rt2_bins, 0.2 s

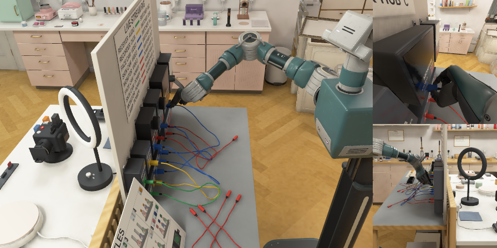R 636 -366 181, 59 -15 -80, -22 -98 2, 1, tips 12 40 121, 15 67 125, 7 45 63, -10 43 56, -22 42 51. Base. Camera 577 896 972, 0 -81 -58, -100 3 -3

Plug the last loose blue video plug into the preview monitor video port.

0 129 127 127 128 128 128 255 128 128 128 128 128 128 128 128 128 128 128 128 128 128 128 128 128 128
